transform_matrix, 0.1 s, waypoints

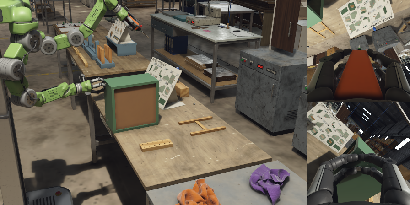R 494 -12 272, 100 8 0, 6 -70 71, 0, tips 19 -8 130, 18 5 130, -18 12 131, -18 -12 130. L 751 196 576, 72 0 -70, 24 94 24, 34, tips 19 26 146, 18 -24 146, -18 -25 146, -18 26 146. Base. Camera 116 -1991 988, 30 87 -39, 94 -33 0
right matrix: -0.057 0.060 0.997 0.494 0.706 -0.704 0.082 -0.012 0.706 0.708 -0.002 0.272; gripper: 0.000; thumb: 0.019 -0.008 0.130; index: 0.018 0.005 0.130; middle: -0.018 0.012 0.131; ring: -0.018 -0.012 0.130
left matrix: -0.656 0.238 0.716 0.751 0.339 0.941 -0.002 0.196 -0.674 0.242 -0.698 0.576; gripper: 0.034; thumb: 0.019 0.026 0.146; index: 0.018 -0.024 0.146; middle: -0.018 -0.025 0.146; ring: -0.018 0.026 0.146
base: 0.000 0.000 0.000

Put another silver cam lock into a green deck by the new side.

right matrix: -0.047 0.070 0.996 0.493 0.706 -0.703 0.083 -0.012 0.707 0.707 -0.016 0.272; thumb: 0.019 -0.002 0.127; index: 0.018 -0.004 0.125; middle: -0.018 0.003 0.126; ring: -0.018 -0.003 0.125
left matrix: -0.657 0.238 0.716 0.751 0.340 0.941 -0.001 0.197 -0.674 0.242 -0.698 0.578; gripper: 0.019; thumb: 0.019 -0.006 0.132; index: 0.019 0.019 0.122; middle: -0.017 0.018 0.123; ring: -0.017 -0.018 0.122
